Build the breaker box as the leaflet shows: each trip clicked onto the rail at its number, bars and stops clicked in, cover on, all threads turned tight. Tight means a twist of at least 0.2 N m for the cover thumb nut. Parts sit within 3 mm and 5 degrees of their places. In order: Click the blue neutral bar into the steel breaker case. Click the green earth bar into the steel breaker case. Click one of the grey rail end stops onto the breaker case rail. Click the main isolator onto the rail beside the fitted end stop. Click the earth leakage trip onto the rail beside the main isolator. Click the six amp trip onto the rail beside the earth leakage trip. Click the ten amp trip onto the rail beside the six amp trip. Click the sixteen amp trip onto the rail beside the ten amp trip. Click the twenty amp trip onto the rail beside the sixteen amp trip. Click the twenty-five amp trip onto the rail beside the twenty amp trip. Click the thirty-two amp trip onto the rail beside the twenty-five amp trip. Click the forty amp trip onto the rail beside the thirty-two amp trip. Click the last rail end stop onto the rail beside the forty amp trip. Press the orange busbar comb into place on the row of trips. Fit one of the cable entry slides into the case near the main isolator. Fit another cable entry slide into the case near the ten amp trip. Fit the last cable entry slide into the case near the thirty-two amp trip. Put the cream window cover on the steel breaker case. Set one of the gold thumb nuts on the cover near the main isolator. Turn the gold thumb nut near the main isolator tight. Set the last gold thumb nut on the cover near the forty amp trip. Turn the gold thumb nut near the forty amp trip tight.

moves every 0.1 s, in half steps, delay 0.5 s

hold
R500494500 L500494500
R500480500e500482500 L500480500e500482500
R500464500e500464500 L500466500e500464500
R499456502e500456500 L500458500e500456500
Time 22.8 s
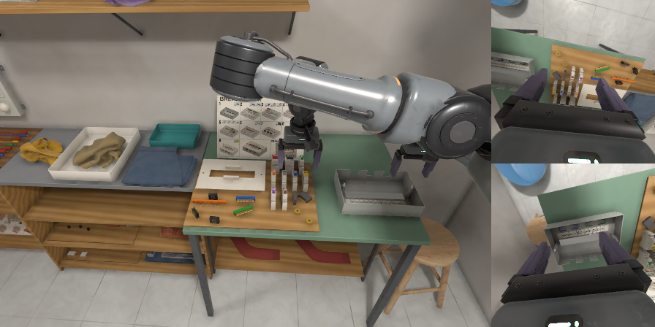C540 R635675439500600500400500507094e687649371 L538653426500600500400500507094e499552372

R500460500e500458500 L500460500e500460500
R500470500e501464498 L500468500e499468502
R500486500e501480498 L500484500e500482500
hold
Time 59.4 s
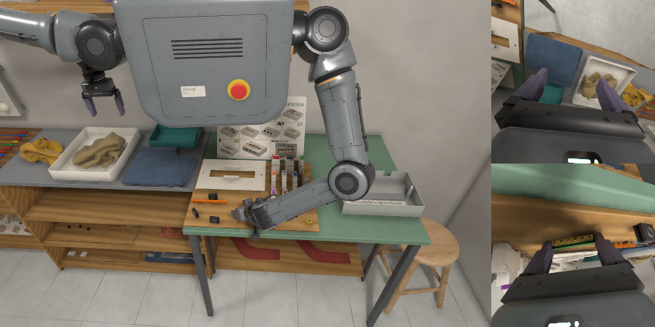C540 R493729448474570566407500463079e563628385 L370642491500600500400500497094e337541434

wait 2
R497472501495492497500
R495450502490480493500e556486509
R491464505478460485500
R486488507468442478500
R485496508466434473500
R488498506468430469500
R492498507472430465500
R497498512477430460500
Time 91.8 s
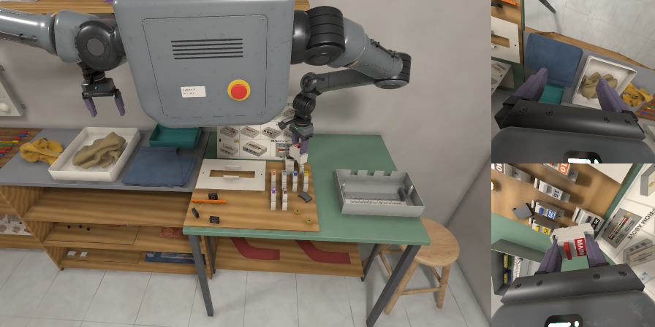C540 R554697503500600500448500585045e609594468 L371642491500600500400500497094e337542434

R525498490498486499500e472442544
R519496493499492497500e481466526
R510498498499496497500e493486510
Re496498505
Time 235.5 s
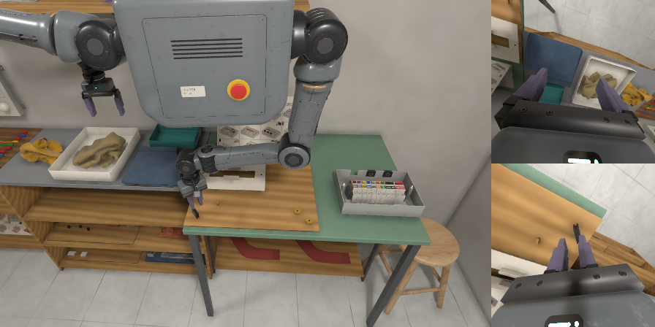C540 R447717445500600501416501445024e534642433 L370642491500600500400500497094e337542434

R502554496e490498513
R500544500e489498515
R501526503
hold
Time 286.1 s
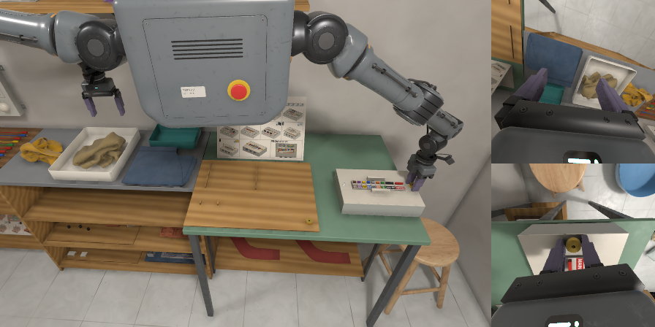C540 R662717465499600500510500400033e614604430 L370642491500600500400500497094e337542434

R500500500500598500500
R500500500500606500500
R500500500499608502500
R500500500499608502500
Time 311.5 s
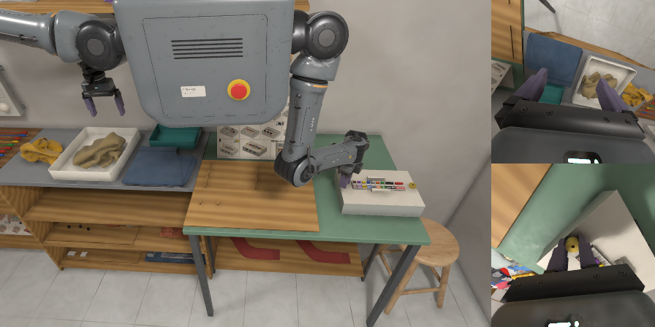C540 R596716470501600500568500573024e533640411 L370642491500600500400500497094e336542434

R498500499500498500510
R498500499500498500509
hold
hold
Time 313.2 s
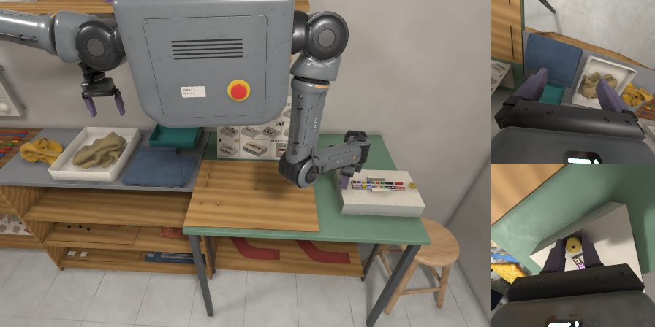C540 R596716470501600500531500595033e536640410 L370642491500600500400500497094e337542434

R500500500500398500500
R500500500499398502500
R500500500499398502500
R499500502502400501500
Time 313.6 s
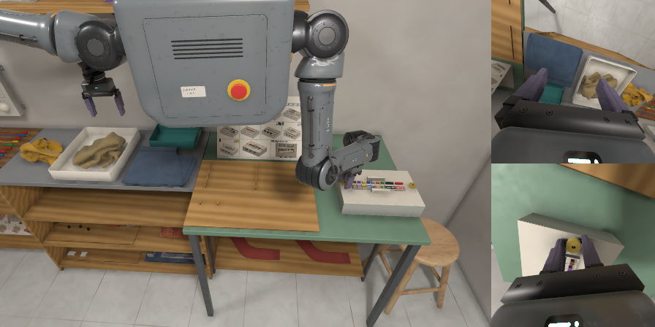C540 R596716470501600501454500589033e547639406 L370642491500600500400500497094e337542434

R500500500502398501500
R500500500500398500500
R500500500500398500500
R500500500500398500500
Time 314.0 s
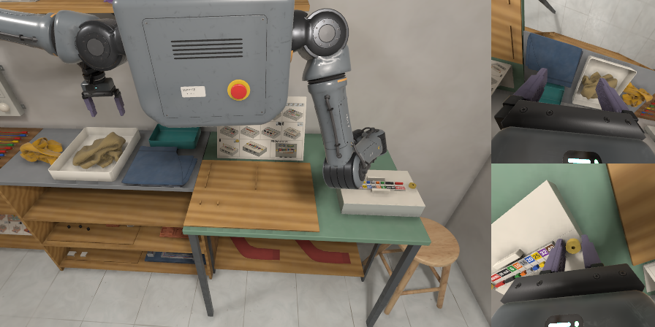C540 R596716470500600500405500530033e564635400 L370642491500600500400500497094e337542434

R500500500500398500500e558462508
R500498500500398500500
R500500500500398500500
R500500500502396501500
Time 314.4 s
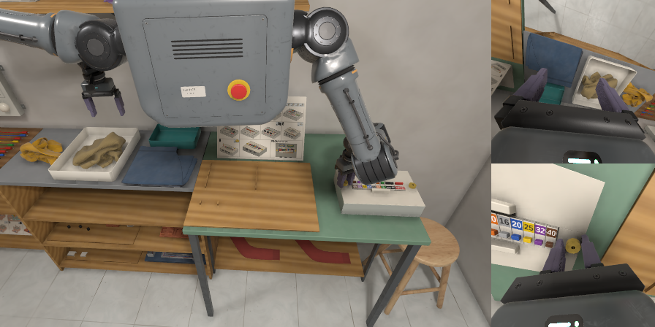C540 R596716470500600501411500454033e581627397 L370642491500600500400500497094e336542434

R499498502502396501500e548462521
R500498500500404500467
R500500500500442500500
R502500501500480500500
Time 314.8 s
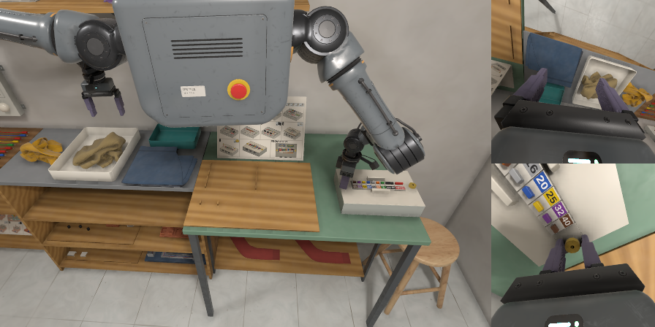C540 R596716469500600500469500405033e594619399 L370642491500600500400500497094e336542434

hold
hold
R501500498
R501500498500508500500
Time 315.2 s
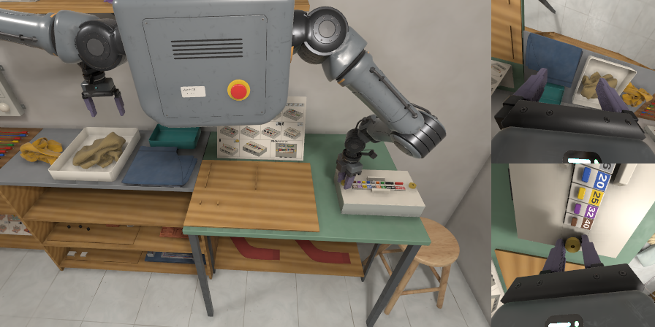C540 R596716470500600500540500408033e605610404 L370642491500600500400500497094e336542434

R500500500500546500500
R500500500500588500500e458536476
R500500500500604500500
R501500498500606500500
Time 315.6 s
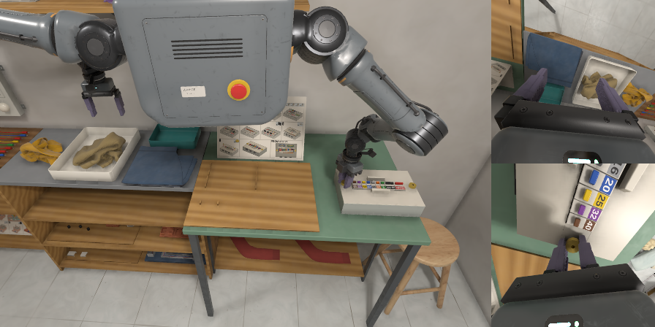C540 R596716470500600500543500410024e606609405 L370642491500600500400500497094e336542434

R501500498500608500500
R501500498499608502500e434544484
R501500498499606502500
R501500498500606500500
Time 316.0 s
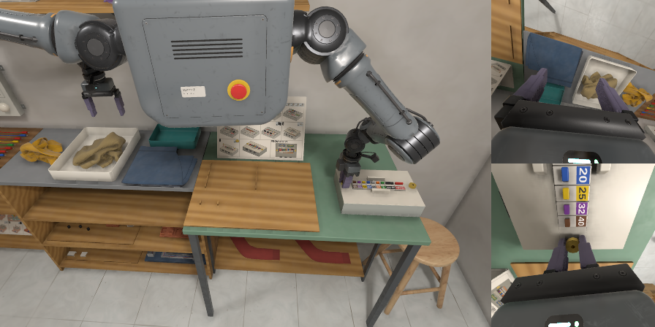C540 R596716470500600500500500400024e602613402 L370642491500600500400500497094e337542434

R501500498500608500500
R501500498499608502500e424540506
R499500497499606502500
R499500497499606502500
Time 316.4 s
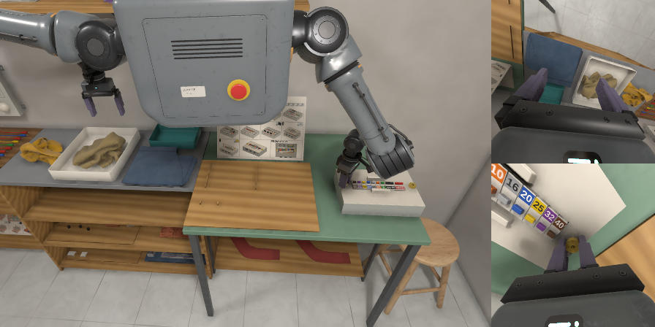C540 R596716470499600501427500431024e589622398 L370642491500600500400500497094e337542434

R499500497499608502500
R499500497499608502500
R499500497499606502500
R499500497499606502500
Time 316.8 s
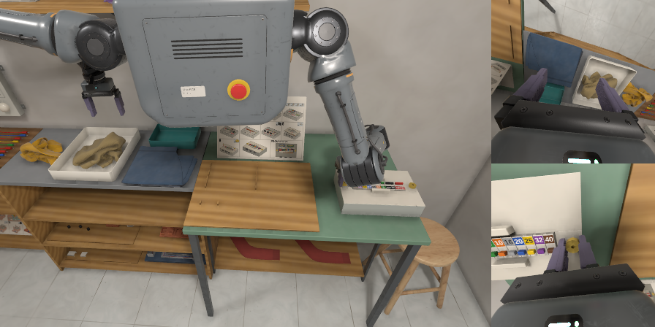C540 R596716470500600501400500506024e574631398 L370642491500600500400500497094e337542434

R498500499499608502500
R498500499502608501500
R498500499502606501500
R498500499501606503500
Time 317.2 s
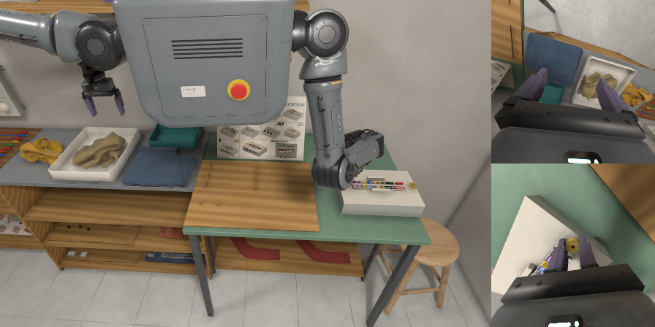C540 R596717470500600501436500577024e557637402 L370642491500600500400500497094e337542434

R498500499501608503500
R498500499500608500500
R498500499500608500500
R498500499500608500500e483500512
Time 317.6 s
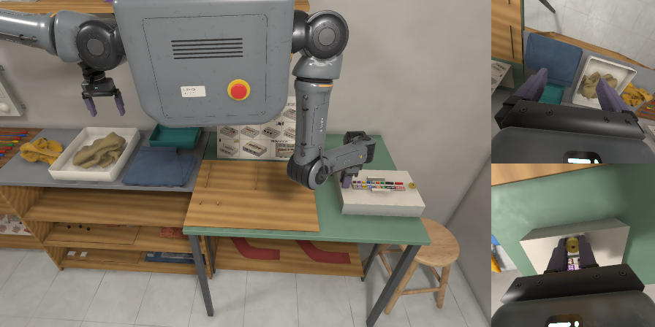C540 R596717470501600500513500599024e542640408 L370642491500600500400500497094e336542434

R498500499500606500500e496502505
R500500500500600500500e501502503
R500500500502562501500
R500500500502522501500
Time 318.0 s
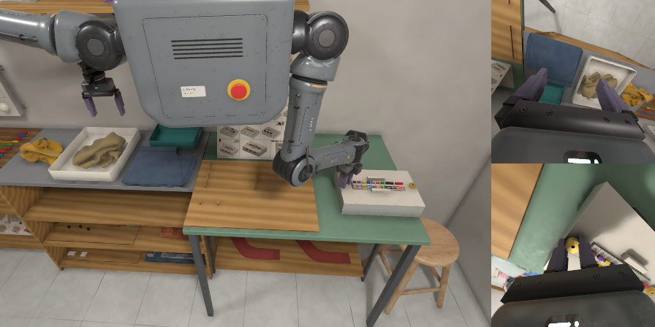C540 R596717470500600500581500559024e532640412 L370642491500600500400500497094e336542434

hold
hold
R500500500500498500510
R500500500500498500509
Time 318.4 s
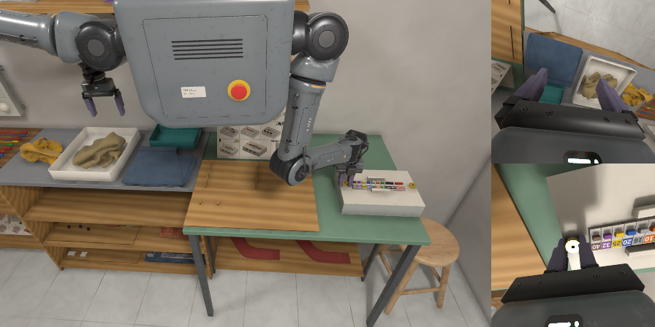C540 R596717470500600500599500488024e530640413 L370642491500600500400500497094e337543434

hold
hold
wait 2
R501498503500476500500e513500495
R502500501500434500500
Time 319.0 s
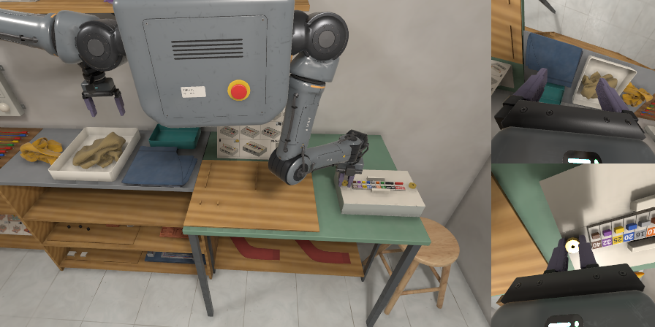C540 R596717470500600500599500483024e529640413 L370642491500600500400500497094e337543434

R503500499500406500500
R500500500500398500500
R500500500500396500500e538500485
R500500500500396500500
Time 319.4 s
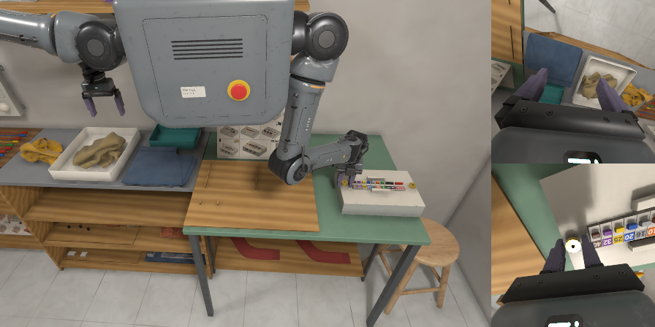C540 R596717469500600500599500484033e529640413 L370642491500600500400500497094e337543434

R502500501502398501500
R499500502502398501500e556498485
R500500500500398500500
R502500496500398500500
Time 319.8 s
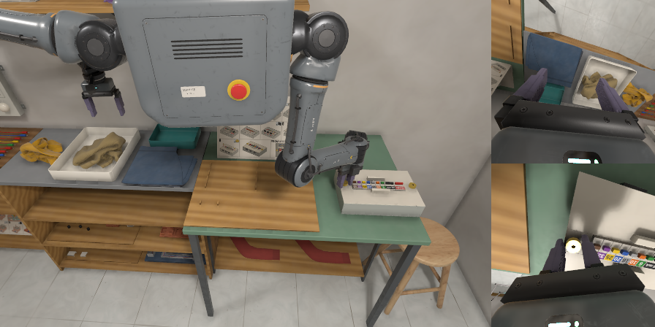C540 R596717470500600500590500544033e534640411 L370642491500600500400500497094e336542434

R500500500499398502500
R499500502500398500500
R502500501500398500500
R501500498499398502500
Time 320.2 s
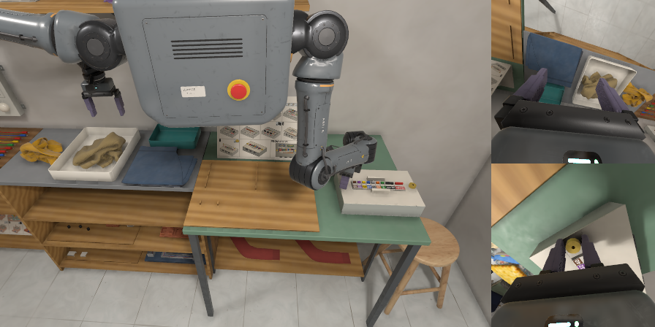C540 R596717470501600501532499595033e545640406 L370642491500600500400500497094e337543434

R500500500500398500500
R500500500500398500500
R498500499500398500500
R501500503502398501500
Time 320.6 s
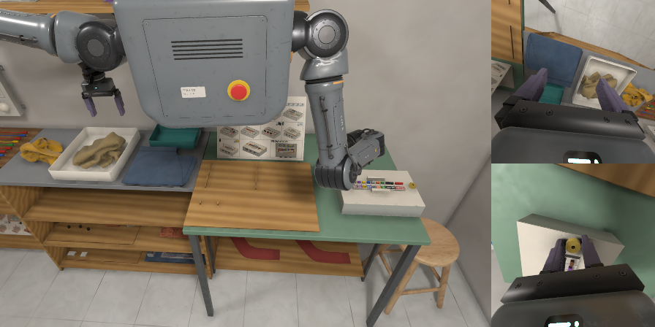C540 R596716470501600501455500589033e561636401 L370642491500600500400500497094e337543434

R500500500501398503500
R500500500500398500500
R500500500500398500500
R498500499500398500500
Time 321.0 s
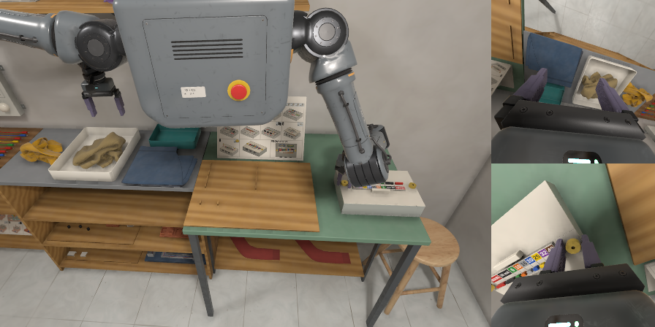C540 R596717469500600500405500532033e578629397 L370642491500600500400500497094e337543434

R500498500500398500500
R500498500500398500500
R500500500502396501500
R500500500502396501500
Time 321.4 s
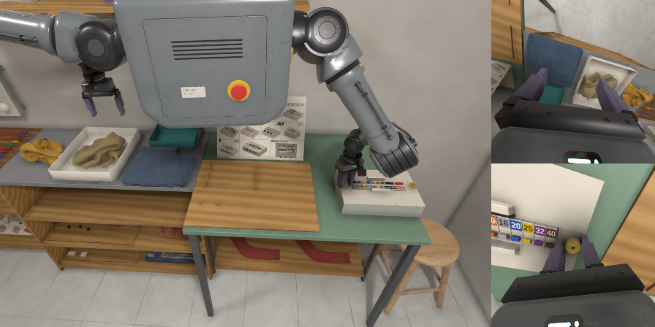C540 R596717470500600501410500456033e593620399 L370642491500600500400500497094e337543434

R500500500500398500500e533466529
R502498501500398500500
R500500500500420500467
R502500501500462500500
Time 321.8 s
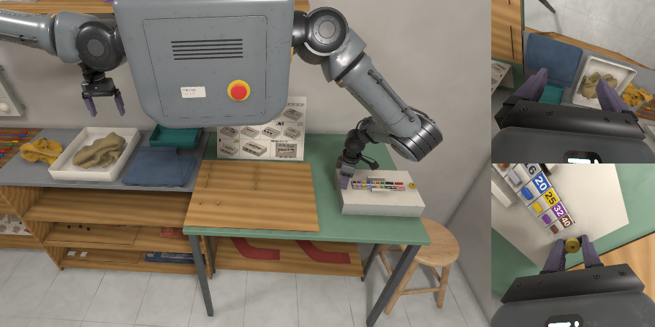C540 R596717470500600500468500405033e605611404 L370642491500600500400500497094e337543434

R498500499
hold
hold
hold
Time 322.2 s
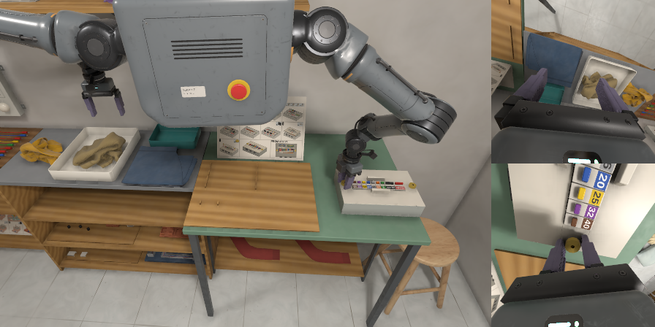C540 R596717469499600500544500410033e613603411 L370642491500600500400500497094e337542434

hold
hold
R502500501500524500500
R500500500500566500500
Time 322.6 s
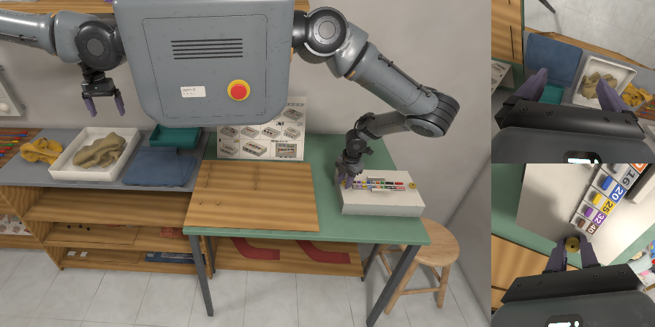C540 R596717470499600500559500419025e614601413 L370642491500600500400500497094e336542434

R502500501500596500500e468534465
R502500501500604500500
R502500501500604500500
R501500498500604500500
R501500498500606500500
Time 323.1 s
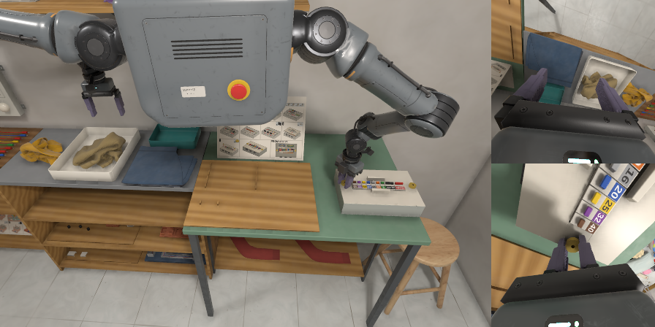C540 R596717470499600500553500415024e614602412 L370642491500600500400500497094e337542434

R501500498500606500500e446544474
R501500498500604500500
R501500498500604500500
R501500498500604500500
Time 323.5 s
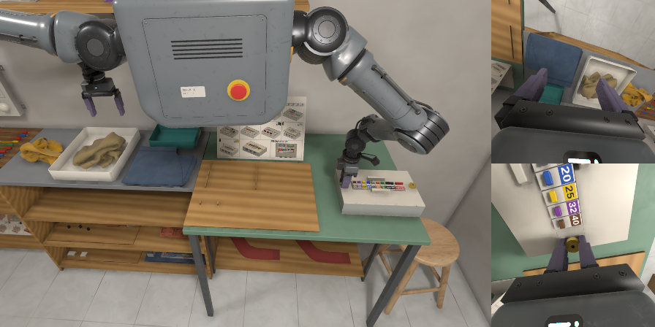C540 R596717470499600500490500401024e606609405 L370642491500600500400500497094e337542434

R501500498499604502500
R499500497499606502500
R499500497499606502500e424540501
R499500497499604502500
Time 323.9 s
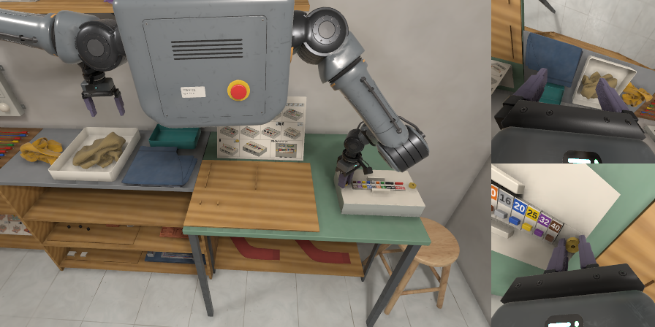C540 R596717470500600501416500446024e595618399 L370642491500600500400500497094e337543434

R499500497499604502500
R499500497499604502500
R498500499500604500500
R498500499500604500500
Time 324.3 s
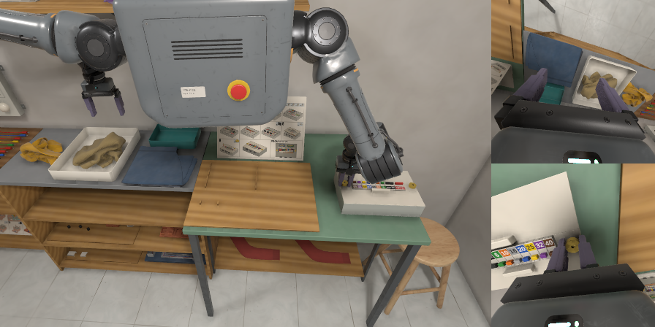C540 R596717470500600501403500523024e582627397 L370642491500600500400500497094e337543434

R498500499502604501500
R498500499502606501500
R498500499501606503500
R497500501501604503500
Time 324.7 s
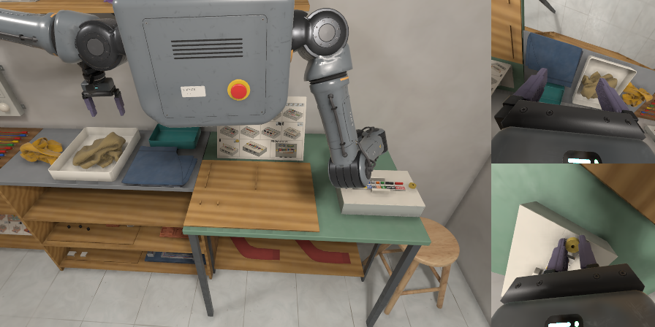C540 R596717470500600501441500580024e565635400 L370642491500600500400500497094e336542434

R497500501500604500500
R497500501500604500500e459502516
R499500502500606500500
R499500502502606501500
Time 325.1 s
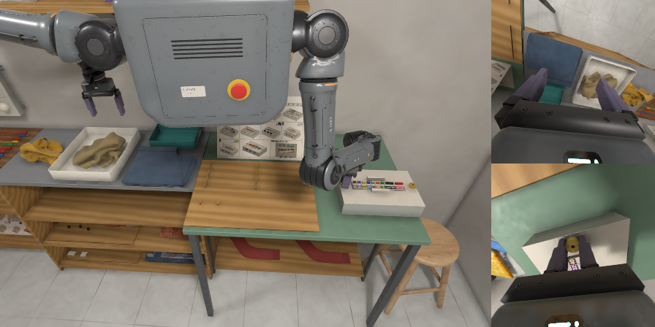C540 R596717470501600500526500597024e547639406 L370642491500600500400500497094e336542434

R499500502502606501500
R499500502500580500500
R499500502500538500500
hold
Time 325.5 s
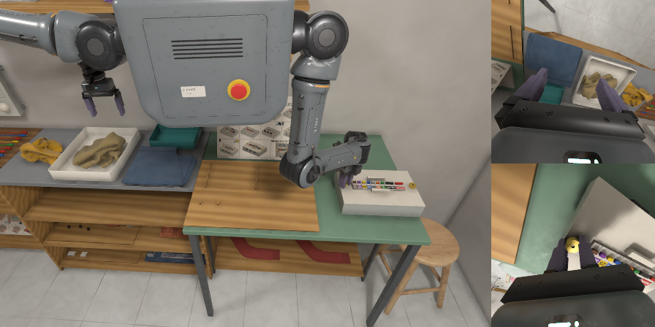C540 R596717469500600500587500549024e536640410 L370642491500600500400500497094e336543434

hold
R500500500500500500510
R500500500500500500509
hold
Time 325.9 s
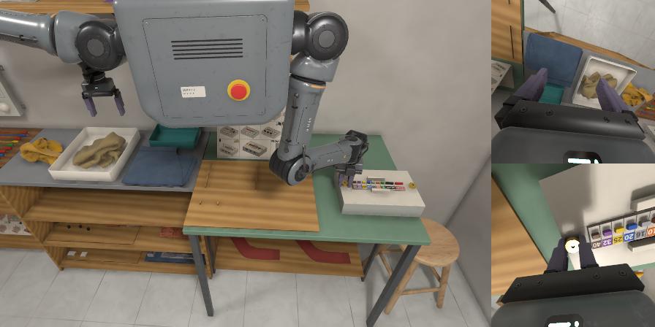C540 R596717469500600500598500478024e529640413 L370642491500600500400500497094e337543434

hold
hold
hold
R501500503500492500500
R501500503500456500500
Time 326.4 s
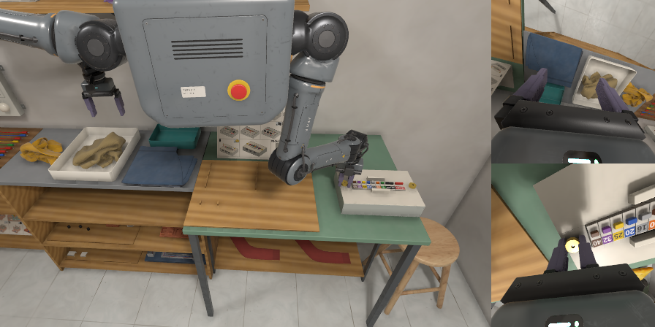C540 R596717469500600500597500474024e529640413 L370642491500600500400500497094e337543434

R502500501500418500500
R501500498500400500500
R501500498500396500500e530500488
R500500500502398501500
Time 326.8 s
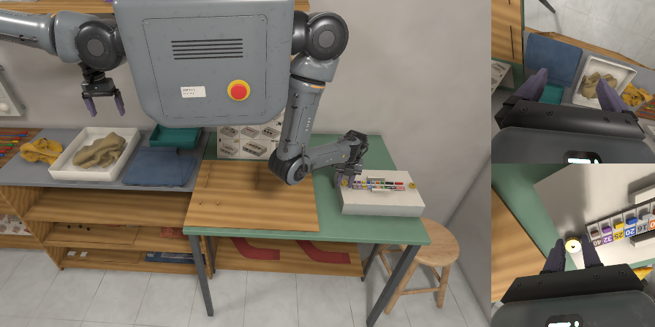C540 R596717469500600500597500474033e529640413 L370642491500600500400500497094e337543434

R500498500502398501500e541500488
R500500500500398500500
R503500499500398500500
R499500502499398502500e561494483
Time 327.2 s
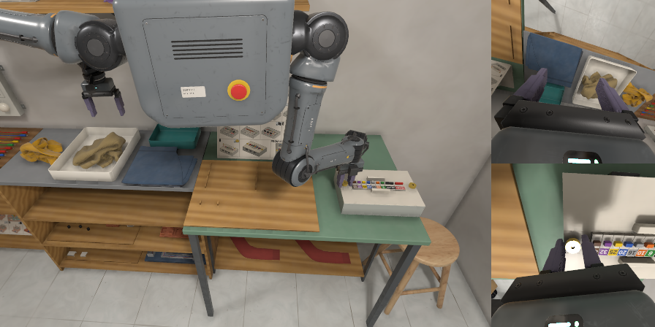C540 R596717470500600500597500526033e532640411 L370642491500600500400500497094e337543434

R497500501499398502500
R502500501500398500500
R500500500502398501500
R500500500500398500500
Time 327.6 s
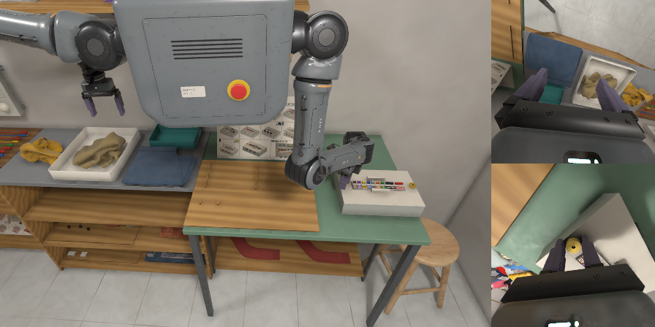C540 R596717470501600500550499587033e542640407 L370642491500600500400500497094e336543434

R500500500500398500500
R500500500500398500500
R500500500499398502500
R500500500499398502500
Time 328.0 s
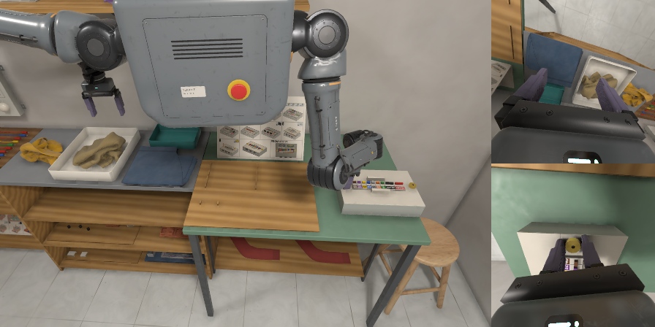C540 R596717470501600500474500597033e556637402 L370642491500600500400500497094e337542434

R500500500500398500500
R500500500502398501500
R500500500502398501500
R500500500500398500500
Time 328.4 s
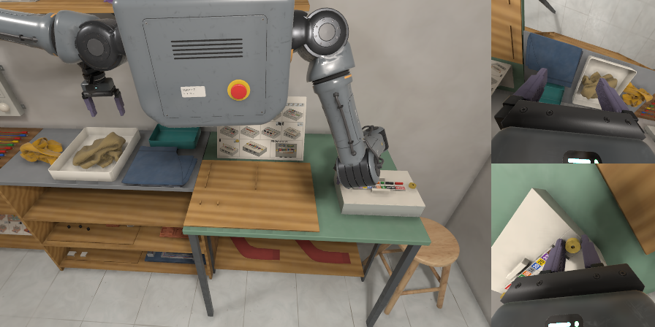C540 R596717470501600501413500550033e574631398 L370642491500600500400500497094e336542434

R498500499500398500500
R499498502500396500500
R500498500500396500500
R502500501502398501500e542464524
